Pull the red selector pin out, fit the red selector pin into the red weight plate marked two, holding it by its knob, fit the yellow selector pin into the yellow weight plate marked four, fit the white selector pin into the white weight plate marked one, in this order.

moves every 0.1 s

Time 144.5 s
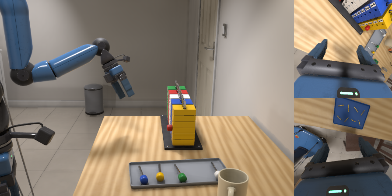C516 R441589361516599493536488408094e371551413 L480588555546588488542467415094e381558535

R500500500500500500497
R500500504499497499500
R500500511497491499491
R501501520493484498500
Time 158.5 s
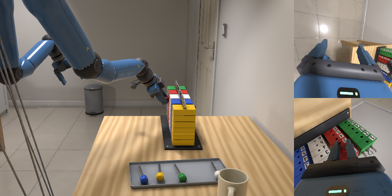C516 R523601584551576540501453588023e452542493 L406588630536588531593467485094e366558537

hold
hold
R501500500500500500500
hold
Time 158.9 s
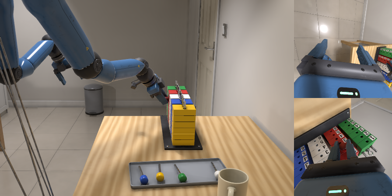C516 R523601584550576540501453588023e452542493 L406588630536588531593467485094e366558538

hold
hold
R500500500
hold
hold
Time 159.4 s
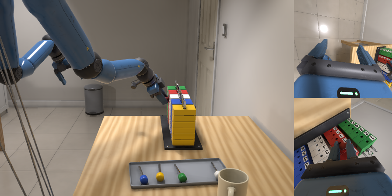C516 R523601584551576540501453588023e452542493 L407588630536588531593467485094e366558538

hold
R500500500500500500510
R500500500500500500509
hold
hold
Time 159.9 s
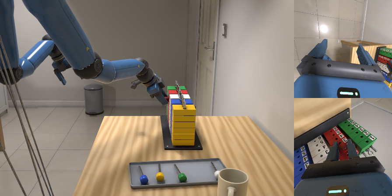C516 R523601584551576540501453588033e452542493 L407588630536588531593467485094e366558538

R500500500500500500503
R495498499
R487496497500501499509
R476495490499499499500
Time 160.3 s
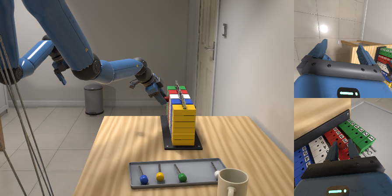C516 R520601583551576540501453588032e450544492 L407588630536588531593467485094e366558538

R468494481497495499500
R474498468494490499500
R488504456492486498500
R498508450491484498500
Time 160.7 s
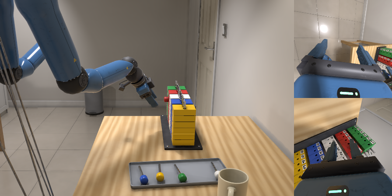C516 R510600570547578541487460591041e441552477 L406588630536588531593467485094e366558538

R501509449491483499500
R501508450491482498500
R501508450491482498500
R501508450492482498500
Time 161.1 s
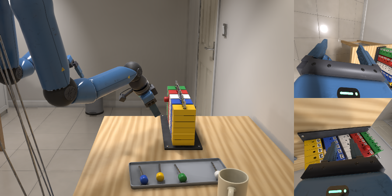C516 R510603547538583541462473589041e436557462 L407588630536588531593467485094e366558538

R500508450493482498500
R500508449493482498500
R501508449493482498500
R501508450494482498500
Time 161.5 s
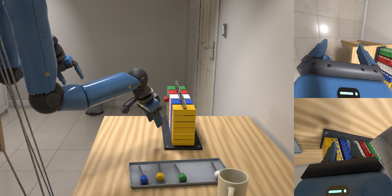C516 R510607525529586542438483576041e429558452 L407588630536588531593467485094e366558538

R501508450494481498500
R501508450495481497500
R501508450495481497500
R500508450495481498500
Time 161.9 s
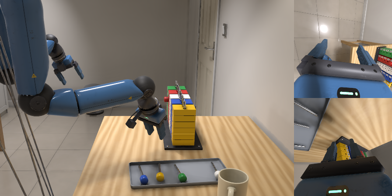C516 R510610502519588543418491556041e424558449 L407588630536588531593467485094e366558538

R501508450496481498500
R501508450496481498500
R501508449497481498500
R501508450497481498500
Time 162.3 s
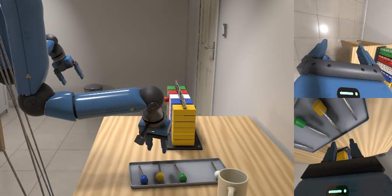C516 R510614480510590543405496530041e425558449 L407588630536588531593467485094e366558538

R502508451497481498500
R501506458498484498500
R501504469499489499500
R501503481499493499500
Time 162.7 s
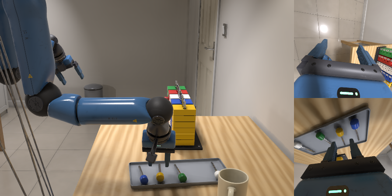C516 R510616462502590543400499506041e430558448 L407588630536588531593467485094e366558538

R501501491
R500501497499499500500
hold
R500500500
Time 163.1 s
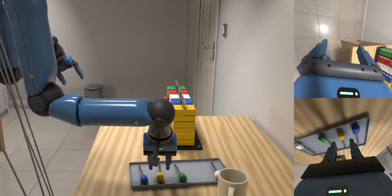C516 R510617459501590543400500503041e431558448 L407588630536588531593467485094e366558538

hold
hold
R500504499
R501510498499500500497
R501515498
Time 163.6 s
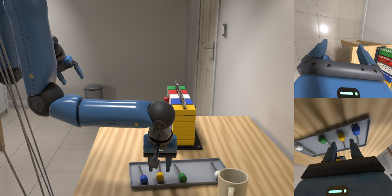C516 R510619459501591542400500503041e431558448 L407588630536588531593467485094e366558538

R501520499
R501519500
R501514501500500500496
R500508501
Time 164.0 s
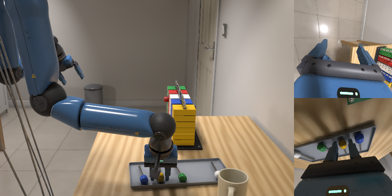C516 R511627459501591542400500503034e433558447 L407588630536588531593467485094e366558538

R500504501
hold
R500500500
R500500500500500500480
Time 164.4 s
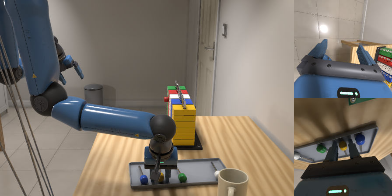C516 R511628459501591542400500503034e433558447 L407588630536588531593467485094e366558538

hold
hold
hold
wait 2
R499489500
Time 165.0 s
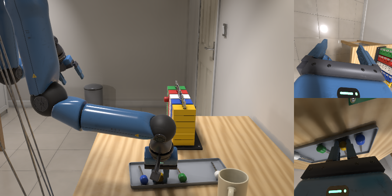C516 R511628459501591542400499503023e433558447 L407588630536588531593467485094e366558538

R499478502500501500500
R496474511500508501500
R493475522501515502500
R490484532502521502500
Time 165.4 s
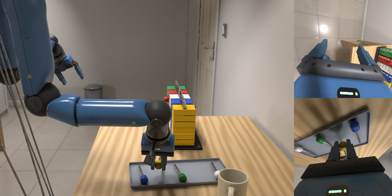C516 R509618464505591541401498515023e427558449 L407588630536588531593467485094e366558538

R489493537503525503500
R488497539504527503500
R488498539505527503500
R488498539507527503500
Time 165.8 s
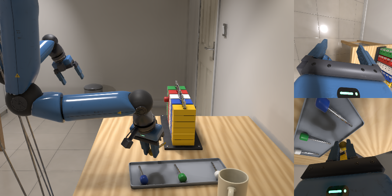C516 R504616481518590541415493553023e415558448 L407588630536588531593467485094e366558538

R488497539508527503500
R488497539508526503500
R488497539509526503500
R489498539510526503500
